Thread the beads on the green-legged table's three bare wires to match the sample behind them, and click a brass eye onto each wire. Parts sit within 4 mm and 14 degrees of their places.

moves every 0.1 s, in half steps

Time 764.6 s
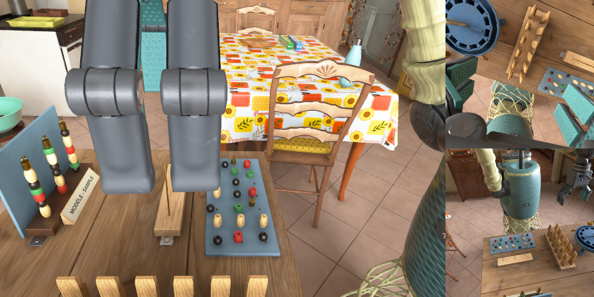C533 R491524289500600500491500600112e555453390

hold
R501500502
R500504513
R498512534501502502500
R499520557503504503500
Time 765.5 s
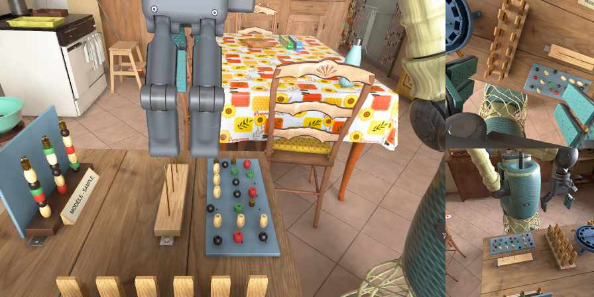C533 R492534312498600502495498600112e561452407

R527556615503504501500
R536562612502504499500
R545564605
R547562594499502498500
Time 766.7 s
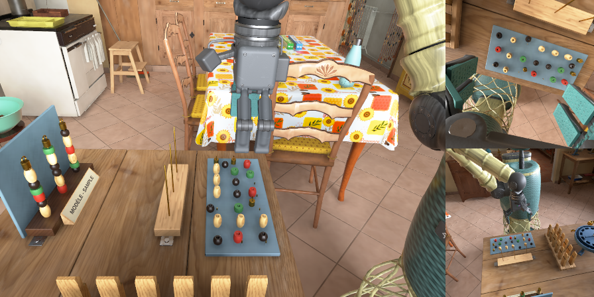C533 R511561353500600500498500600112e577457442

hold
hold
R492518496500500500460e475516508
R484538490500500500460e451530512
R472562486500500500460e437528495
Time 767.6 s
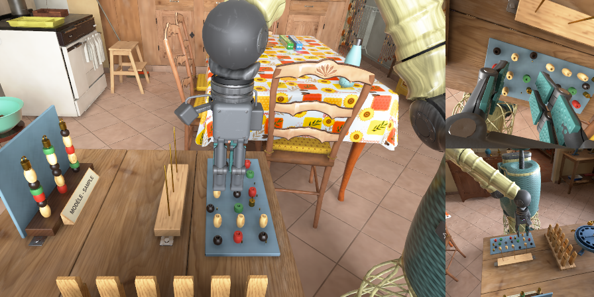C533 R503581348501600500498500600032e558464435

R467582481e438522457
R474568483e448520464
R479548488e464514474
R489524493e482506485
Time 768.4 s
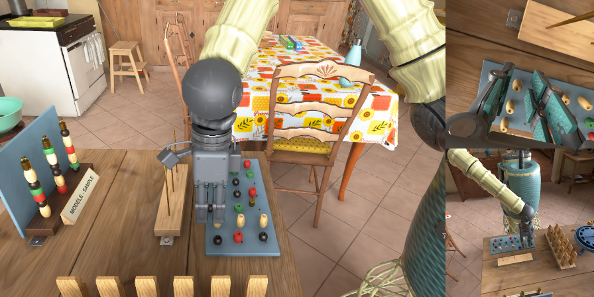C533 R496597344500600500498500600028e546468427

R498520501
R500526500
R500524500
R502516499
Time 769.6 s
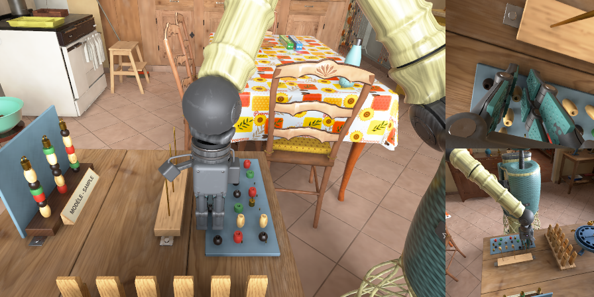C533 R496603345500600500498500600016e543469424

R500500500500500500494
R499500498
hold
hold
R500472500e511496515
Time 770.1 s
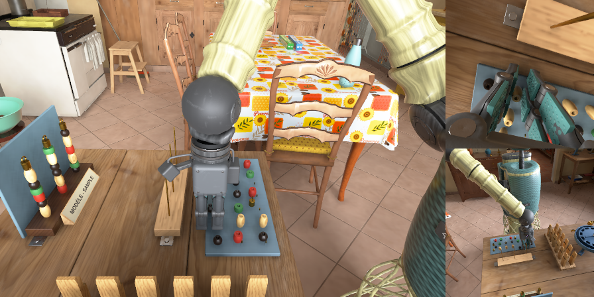C533 R496603344500600500498500600016e543470424

R498440501e528488527
R490410501e539482529
R480398502e541484529
R465392503e535488524
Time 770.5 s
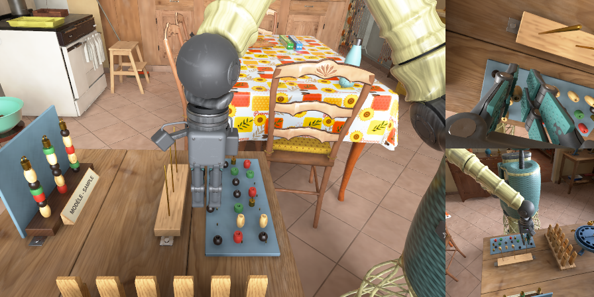C533 R494586345500600499498501600016e551466431

R455398504e524492515
R437408506e506498506
R425426507e490502495
R423456508e477510488
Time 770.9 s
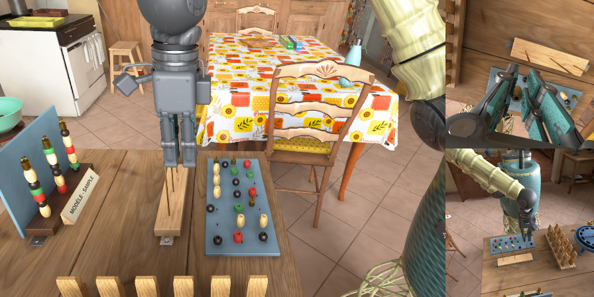C533 R482566346501600499498501600016e553466433

R433484507e472514486
R461500502e482510489
R485500500501500502500e494502496
hold
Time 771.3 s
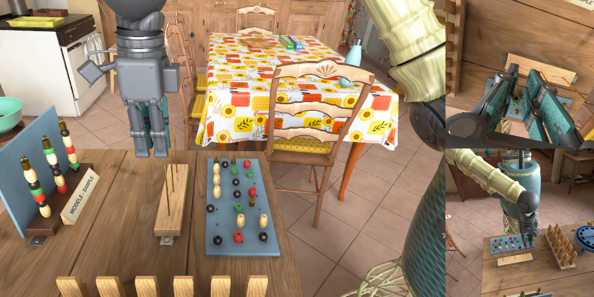C533 R472564347501600500498500600016e549468431

R502500499
hold
hold
hold
R499500498
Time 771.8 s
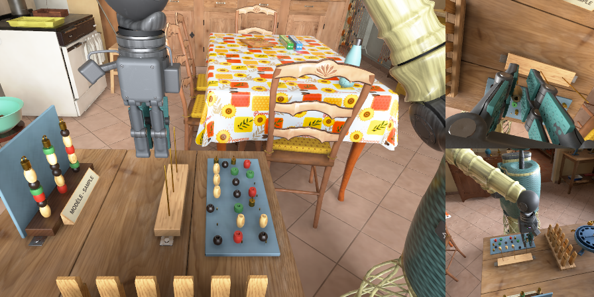C533 R472564347500600500498500600016e549468431

hold
hold
hold
R502514499
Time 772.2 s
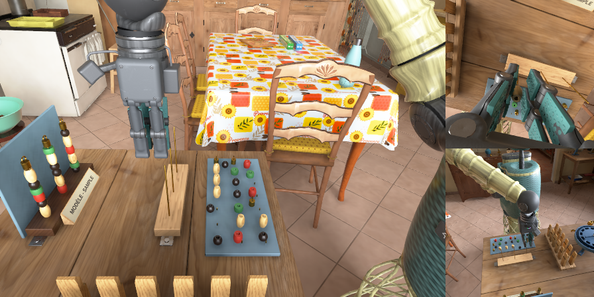C533 R472564347500600500498500600016e549468430

R503526501
R500528500
R500524500
R502530499e487510500
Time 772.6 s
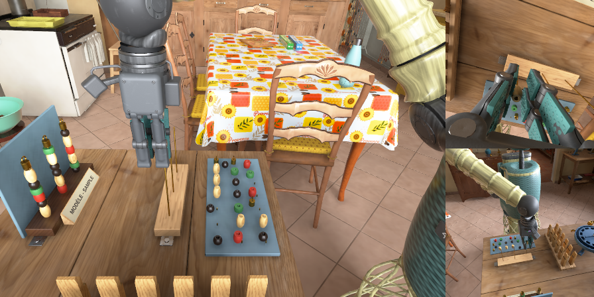C533 R472570347500600500498500600016e548469430

R502542499e483514499
R500558500e477516495
R500570500e474518492
R499572498e472520490
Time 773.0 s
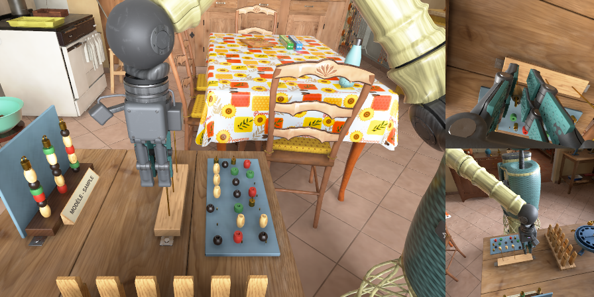C533 R472582348500600500498500600016e543472429

R501572497e472520490
R502558499e478516490
R500538500500500500512e486512494
R500518500
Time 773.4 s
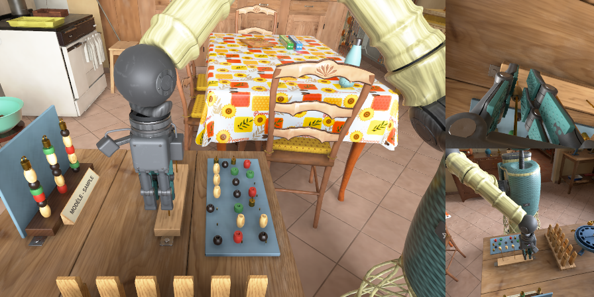C533 R472594347500600500498500600019e538476427

hold
hold
hold
hold
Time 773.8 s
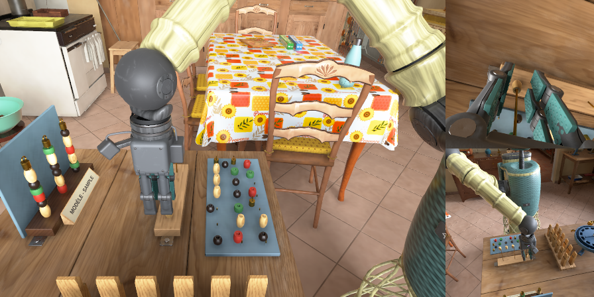C533 R472595347500600500498500600028e538476427

hold
hold
R500498500
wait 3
R521496500
R546494498
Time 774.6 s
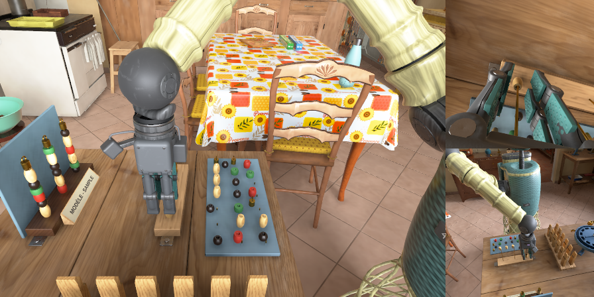C533 R475595348500600500498500600028e539475427

R568490489e529474505
R580490474e528472495
R578496454e519470475
R569502440e507476458
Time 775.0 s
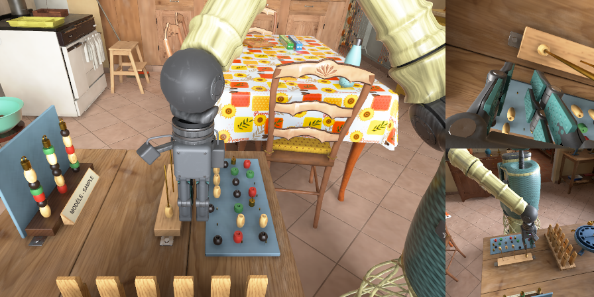C533 R491593340500600500498500600028e544469425

R550512446e497486457
R529522466e489496466
R512518484e488502483
hold
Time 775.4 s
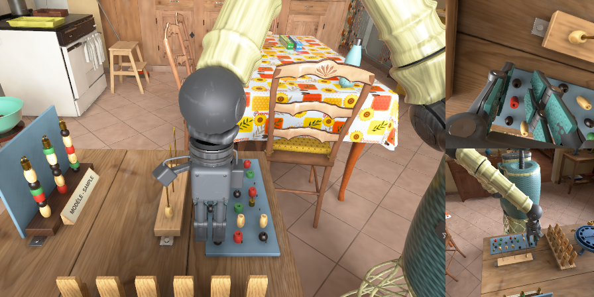C533 R497597334500600500498500600028e543467418

hold
hold
R498512501
R498524501
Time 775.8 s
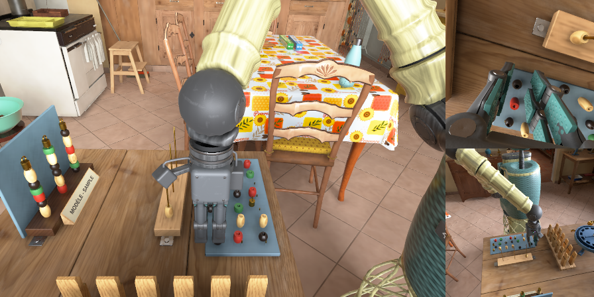C533 R496598334500600500498500600028e542467418

R500530500
R502530499
R502522499
R500512500
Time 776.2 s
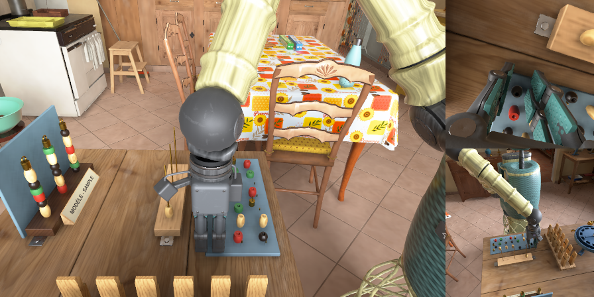C533 R497604334500600500498500600028e540469415

R500504500
hold
hold
R500500500500500500484
hold
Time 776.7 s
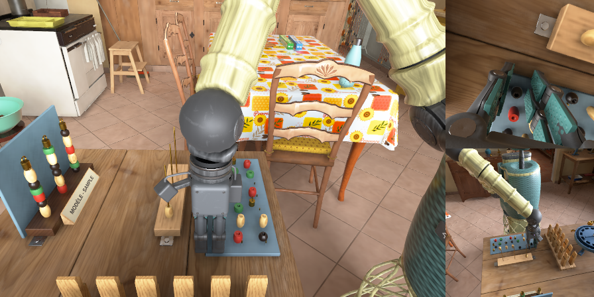C533 R497604334500600500498500600027e540469415

hold
hold
hold
R499500498500500500493
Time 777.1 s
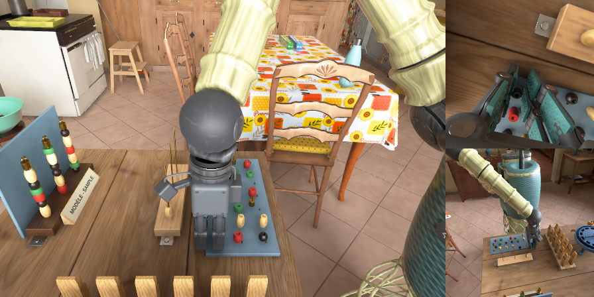C533 R496604334500600500498500600016e540469415

R499500498500500500504
hold
hold
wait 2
R502476499e511496513
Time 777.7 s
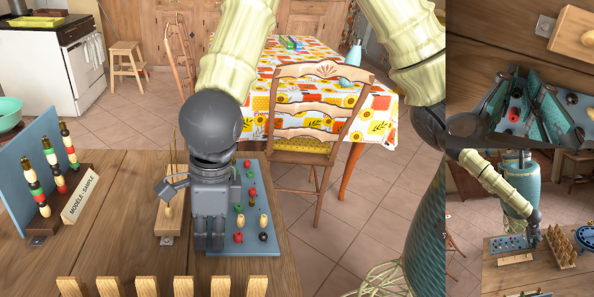C533 R496604334500600500498500600016e539469414

R500452500e523490524
R495426504e533484531
R489412506e539482536
R478404511e537484536
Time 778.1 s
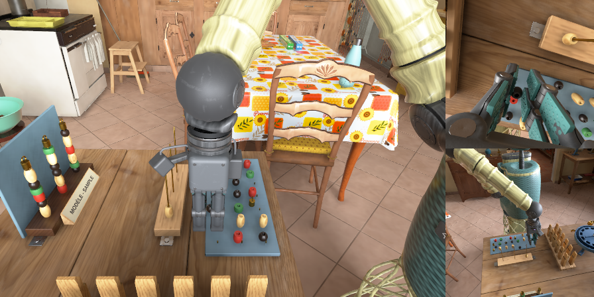C533 R495590335500600500498500600016e546466421

R469408516e532490534
R459414522e522496531
R448424527e515502527
R436438535e503508522
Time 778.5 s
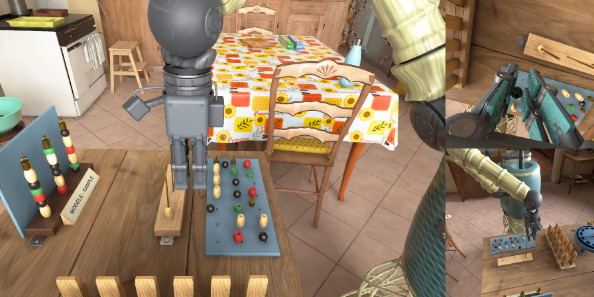C533 R487571339500600499498501600016e551465428

R429458540e493514517
R432480537e485516511
R448496527e485514505
R473502513e490508501
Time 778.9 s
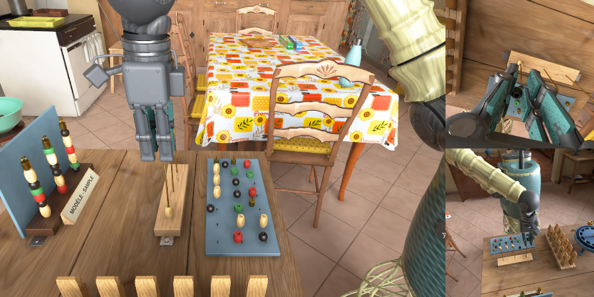C533 R473565347501600499498501600016e549468431

hold
R500500500
R500500500501500502500
hold
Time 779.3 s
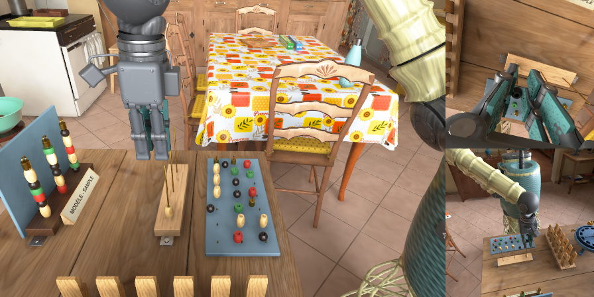C533 R472566348500600500498500600016e549468431

hold
R501512497
R502526499
R500528500
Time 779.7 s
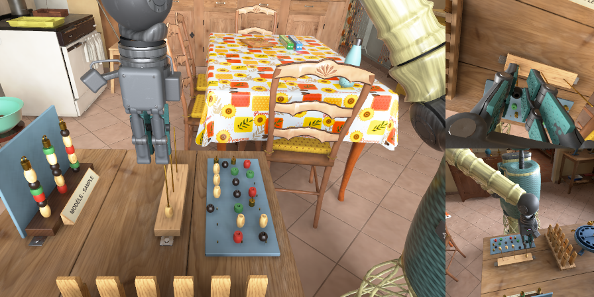C533 R472568348500600500498500600016e548469430

R500524500
R502528499
R501540497e483514499
R500554500e477518499
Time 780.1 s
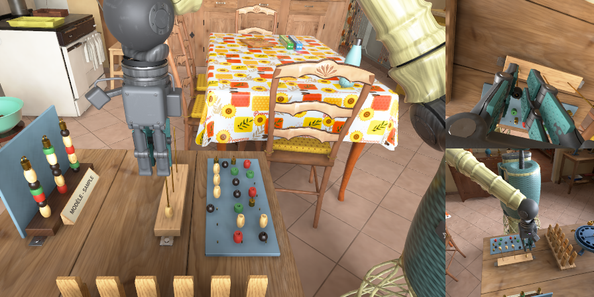C533 R473575347500600500498500600016e545470430

R500564500e475520495
R500568500
R499568498
R502552499
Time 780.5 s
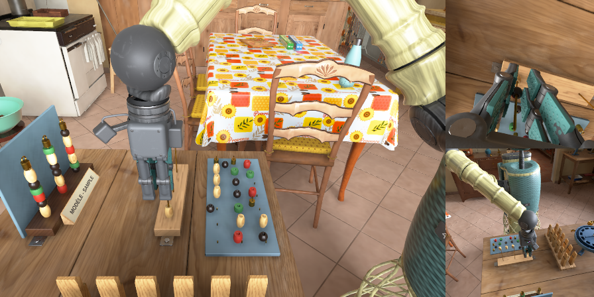C533 R472589347500600500498500600016e540474428

R502536499500500500511
R500516500
R500506500
hold
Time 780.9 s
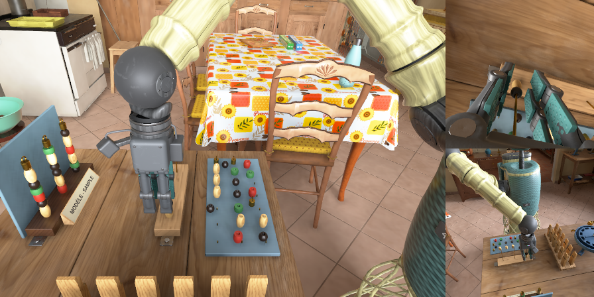C533 R472594348500600500498500600028e538475427

hold
hold
R519496500e507498510
R542494499e518490515
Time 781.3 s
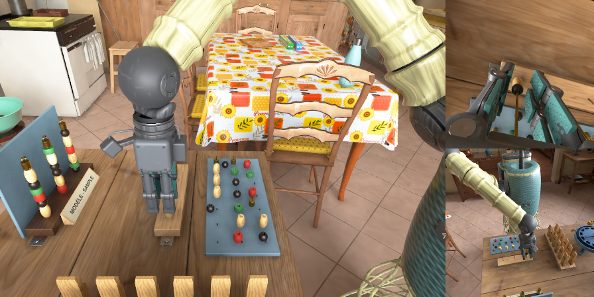C533 R475594348500600500498500600027e539475427

R567494499500496500500e530480515
R583496496500490500500e535478516
R587500484500474500500e526486515
R581504470500458500500e509496508
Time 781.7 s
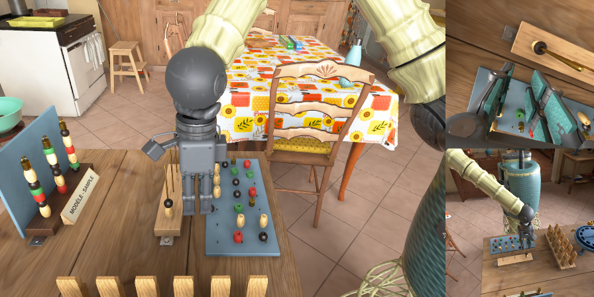C533 R492594345499600500484500599028e545471431

R576510455499448498500e494504496
R569514448501448497500e484506484
R554512453501458497500e481506481
R536508463499468498500e482506483
